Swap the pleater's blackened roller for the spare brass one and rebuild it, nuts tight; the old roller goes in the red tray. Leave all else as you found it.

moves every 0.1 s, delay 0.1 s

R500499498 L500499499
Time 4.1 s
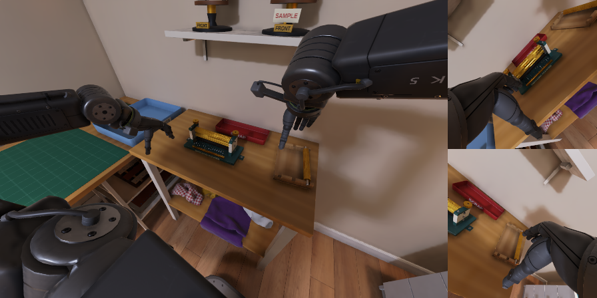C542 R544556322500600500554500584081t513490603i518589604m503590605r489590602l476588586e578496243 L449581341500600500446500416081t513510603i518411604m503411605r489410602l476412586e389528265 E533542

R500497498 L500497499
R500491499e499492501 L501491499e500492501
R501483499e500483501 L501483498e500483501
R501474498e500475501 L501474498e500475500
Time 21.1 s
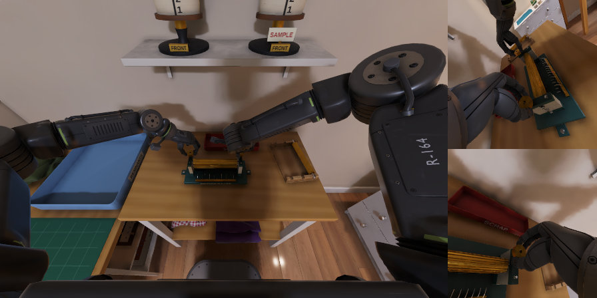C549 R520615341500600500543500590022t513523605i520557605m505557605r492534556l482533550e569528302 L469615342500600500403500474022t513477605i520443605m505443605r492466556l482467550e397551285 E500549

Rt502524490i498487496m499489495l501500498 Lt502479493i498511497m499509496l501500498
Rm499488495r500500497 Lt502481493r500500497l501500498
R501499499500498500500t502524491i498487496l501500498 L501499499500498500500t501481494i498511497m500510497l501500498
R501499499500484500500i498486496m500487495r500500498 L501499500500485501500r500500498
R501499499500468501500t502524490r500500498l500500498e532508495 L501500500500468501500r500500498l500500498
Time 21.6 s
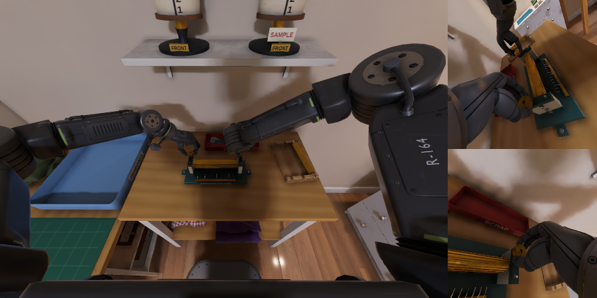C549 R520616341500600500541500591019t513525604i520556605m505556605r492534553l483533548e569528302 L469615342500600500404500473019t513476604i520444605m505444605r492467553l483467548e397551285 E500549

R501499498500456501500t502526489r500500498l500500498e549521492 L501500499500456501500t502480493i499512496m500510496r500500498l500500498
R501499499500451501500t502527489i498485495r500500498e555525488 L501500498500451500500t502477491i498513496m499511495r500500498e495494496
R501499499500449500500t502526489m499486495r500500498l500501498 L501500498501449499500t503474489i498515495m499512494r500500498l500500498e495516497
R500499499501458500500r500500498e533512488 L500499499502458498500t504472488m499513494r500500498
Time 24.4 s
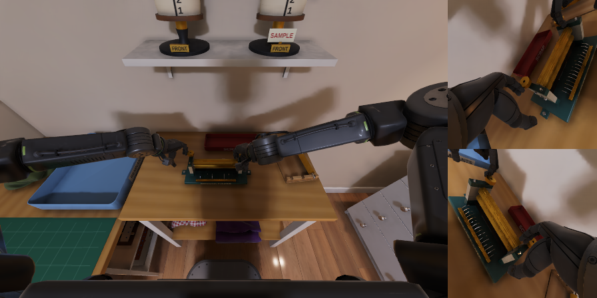C549 R520616330500600500462500593053t513507604i520572605m508573605r491534555l482533550e595537295 L460616334500600500453500412052t513493604i517430605m506428605r491466555l482467550e388551275 E500549

R533501515e522506486 L533500486i504497501
R529501520m494502501 L532501495i503495501
R517503521m497505501 L526503504i501498500m503494501
R501502518i500506500m499502500 L513503512m502491502
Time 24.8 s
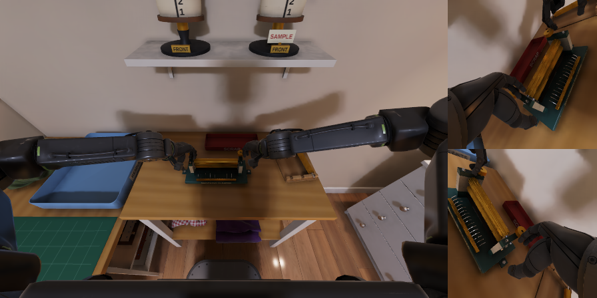C549 R529616335500600500462499593050t513507604i520568605m505570605r491534555l482533550e602538291 L469616331500600501453501412050t513493604i521428606m505434604r492466556l482467550e391552280 E500549

R488499511i500502500m501501500 L500501514i499501500
R479497500 L489498513m500499500
R475498493 L481497513m499501499
R472499488 L475498513
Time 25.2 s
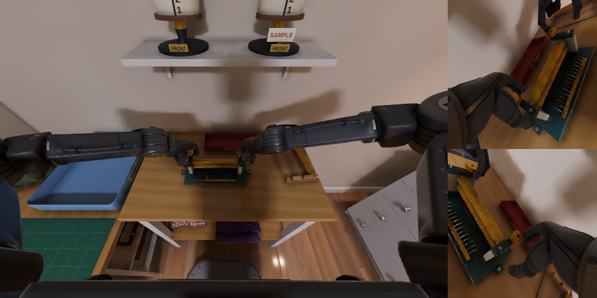C549 R526616338500600500463500593054t513507604i518574605m505572605r491534555l482533550e599538292 L469616335500600500452500412054t513493604i520429606m507425606r492466556l482467550e393552281 E500549

R471499484i502494500 L471499511m498505499e489496488
R477499481i502491501 L472500503m499506500e489496488
R487499480i501494500m501492499 L478499495e490497488
R500499482i500499500m501491499 L489499488i499506500m500500501e492499490
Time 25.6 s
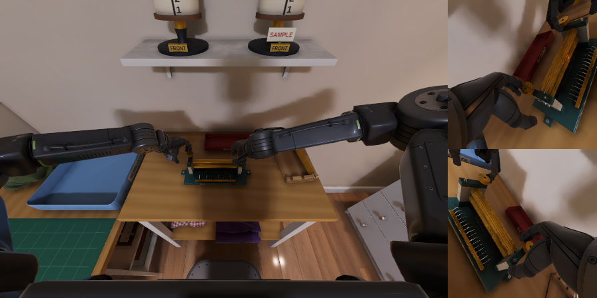C549 R517616333500600500463500593054t513507604i520571606m505576606r491534555l482533550e593539295 L461616338500600500453500412053t513493604i520425605m505429605r492466556l482467550e390551277 E500549

R511500488i500501500m500495500 L500499485m500499500e495500494
R521501496i500502500m500500501 L511500484i500501500
R526500503e520497487 L520499483i501499500
R530500509m498501500e520496486 L528500483i502498500
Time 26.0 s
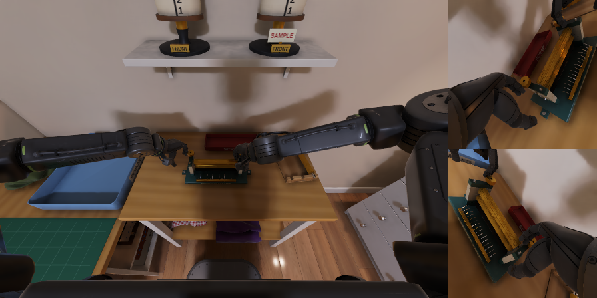C549 R521616330500600500462500593052t513507604i520571605m508571605r491534555l482533550e597540294 L460616334500600500453500412051t513493604i517431605m505428605r492466556l482467550e388551275 E500549

R533501514e517496487 L532500487i502495500
R527502520m495508501 L531501495i503495500
R516503520m497508501 L525503503i501498500m502493501
R501502518i499506500m500502500 L513503511i501500500m502490502
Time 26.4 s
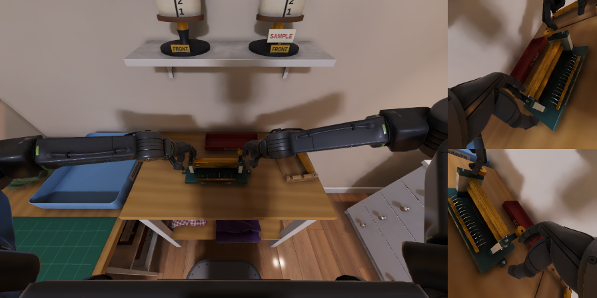C549 R529616335500600500462499593051t513507604i520568605m505572605r491534555l482533550e602538291 L469615331500600501453501412049t513493604i520428605m504435604r492466556l482467550e391551280 E500549

R489499511m501499500 L501501514i500501500
R479497501i500501500 L490498514m501499500
R474497493i500499500 L481497514m500501500
R472499488 L475498513
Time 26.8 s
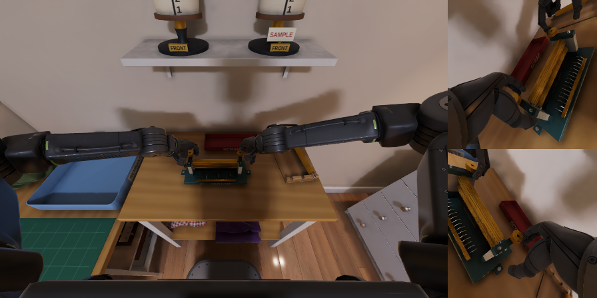C549 R526616338500600500463500593054t513507604i518575605m505572605r491534555l482533550e599538291 L469616335500600500452500412054t513493604i520428605m507425606r492466556l482467550e393551281 E500549

R471500484e481500512 L471499511m498505499
R478499481i502491500 L473500503i499501500m498506499
R487499480i501494500m502493499 L478500495
R499499482i500499500m501490499 L488499488i498507500m500500501e492498490
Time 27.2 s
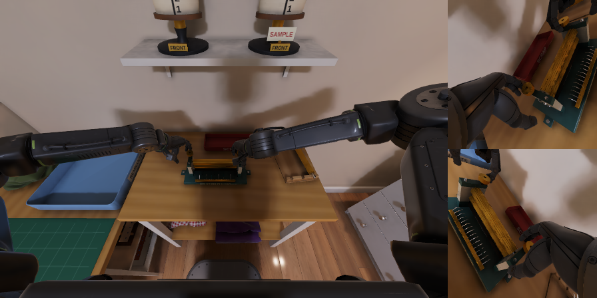C549 R517615333500600500463500593055t513507604i520571605m505577606r491534555l482533550e593538295 L461616338500600500453500412054t513493604i520425605m505429605r492466556l482467550e390550277 E500549

R510499488i500501500m500494499 L500499485m501499500e495498495
R521500496m500499500 L511499484i500501500e500499500
R527500503i500501500m500502500 L520500483i501499500e505501507
R530500509 L527500483i502497500
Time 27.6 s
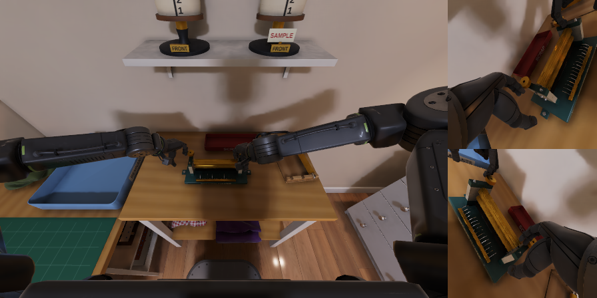C549 R520615330500600500462500593051t513507604i520571605m508570605r491534555l482533550e596539295 L460616334500600500453500412050t513493604i517432605m506428605r492466556l482467550e388550275 E500549

R532501514m496503501 L532500487
R526502519m496508502 L532501495i503494500m501498501
R516503520i499504500m497508501 L525503503i501498500m502493502
R501502518i499506500m499502500 L513503511i500500501m502490502
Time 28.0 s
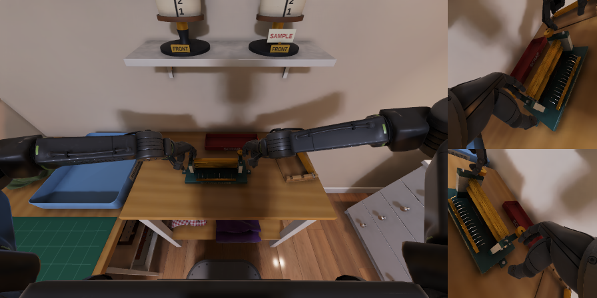C549 R529615335500600501462499593050t513507604i520567605m505572605r491534555l482533550e602538291 L469615331500600501453501412050t513493604i520427605m504435604r492466556l482467550e391551280 E500549

R489500511m501499500 L500501514i499501500
R479498500e485499511 L489498513m500499500
R476498495e480499513 L484498514m500501500
R480499499i501499501 L488499514m499503500
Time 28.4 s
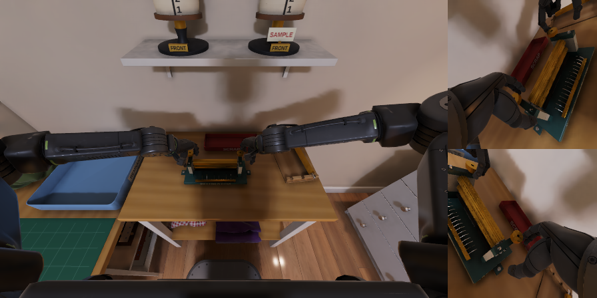C549 R526616338500600500463500593054t513507604i518575605m505572605r491534555l482533550e599538291 L469616335500600500452500412054t513493604i520428605m507425606r492466556l482467550e393551281 E500549

R485499503i502494501 L495499513m498505499
R492499504i502492501 Lm498505499
Ri501496500 L502499503m499502500
Ri500500499 Lm500499500
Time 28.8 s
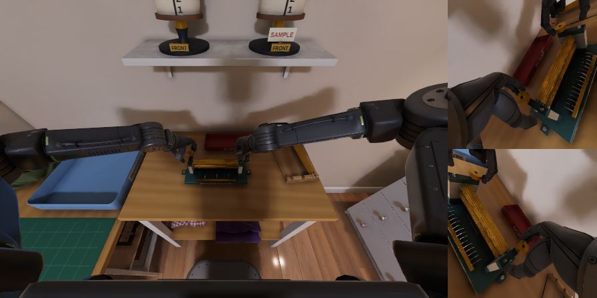C549 R521615339500600500463500593052t513507604i520570606m505572605r491534555l482533550e595538295 L468615339500600500453500412052t513493604i520428605m505429605r492466556l482467550e394551282 E500549

Lm501499500
hold
hold
R501499496 L498500496
R503499492 L496499492
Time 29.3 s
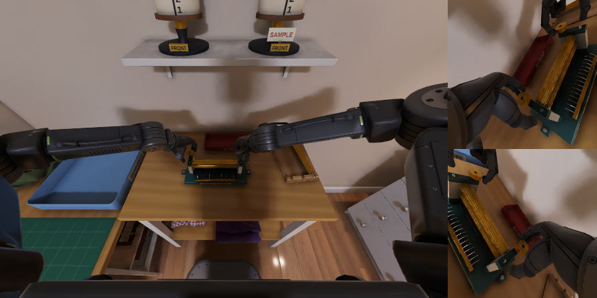C549 R521615339500600500463500593052t513507604i520571605m505572605r491534555l482533550e594538295 L468615339500600500453500412052t513493604i520428605m506428605r492466556l482467550e394551282 E500549

R498499488 L490499493
R488500485 L482499499
R484500482i500498501 L478500501
R486500480m501494500 L477499498i499505500e489497487
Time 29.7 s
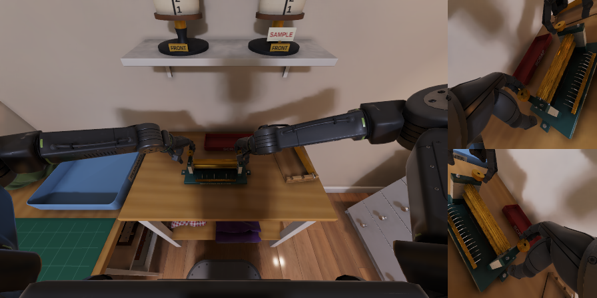C549 R520615336500600500463500593056t513507604i520573605m505577606r491534555l482533550e594538294 L465615338500600500452500412055t513493604i521424605m506427605r492466556l482467550e391551279 E500549

R494499481m500491499 L484499491i499507501e490498489
R504499485m500491499 L493498486i500506500e494498491
R515499492m500497500 L505499484i500501500e498500497
R524500500m500501500 L516500483i500499500e502501503
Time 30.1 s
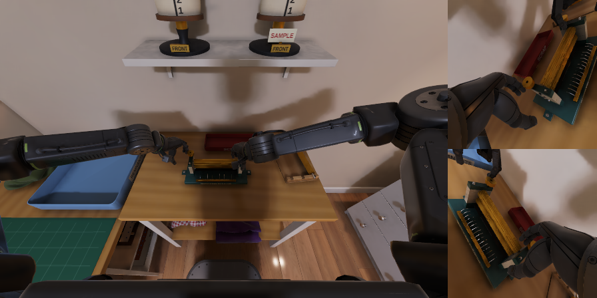C549 R518616331500600500463500593052t513507604i520572606m505570605r491534555l482533550e594539296 L459616337500600500453500412052t513493604i520430605m506428605r492466556l482467550e389550275 E500549

R529500506m499502500 L524500483e507502509
R533501512m498502500 L531500484i502496500e511502515
R531501518m496505501 L532500491i503494500
R522503520m497509502 L529502499m502496501
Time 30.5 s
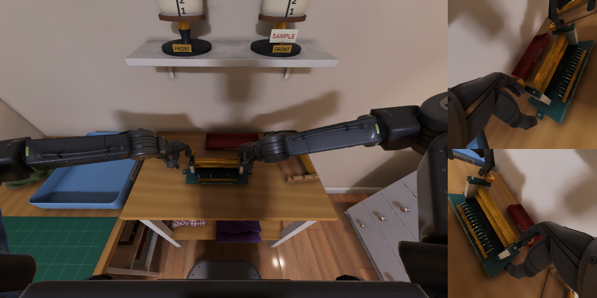C549 R526615332500600501462499592048t513507604i520571606m508564604r491534555l482533550e602538292 L465615332500600501454501411049t513493604i519431605m503432604r492466556l482467550e391551278 E500549

R508503519i499505500m498504501 L518504508i501499500m502491502
R494500514i500504499m499500500 L506502513i500501500m501491501
R483498505i500501500m500499500e486498510 L495499514m500499500
R476497497e480497513 L485497514
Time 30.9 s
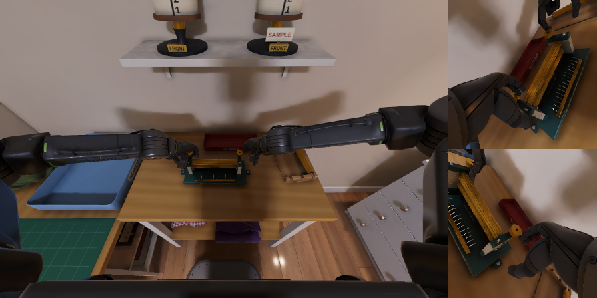C549 R528616337500600500462500593053t513507604i520572606m505573606r491534555l482533550e600538290 L470616332499600500453500412053t513493604i520428605m505427605r492466556l482467550e393551281 E500549

R473498491 L478498514
R470499486i502497500 L472499514m498504500
R474499482i502492500 L471499507
R481499479i502492500 L474499499i498503500m499504499
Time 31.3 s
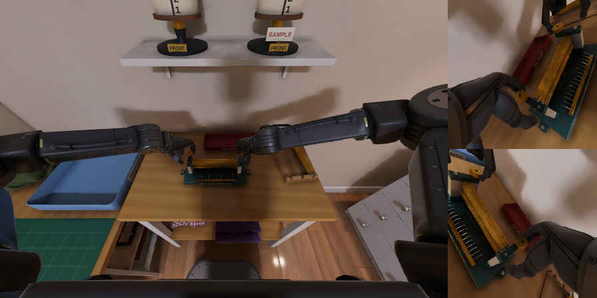C549 R521615336500600500463500593057t513507604i519577605m504576606r491534555l482533550e594537294 L465615337500600500452500412055t513493604i521426605m505426606r492466556l482467550e391550279 E500549

R493499481i501498500m502491499 L484499491i498506500m500501499
R505499485m501492499 L494499486i499505500m501499500
R516500492i499501500m500497499 L506500484i500501500
R524501500m500501500 L515500483
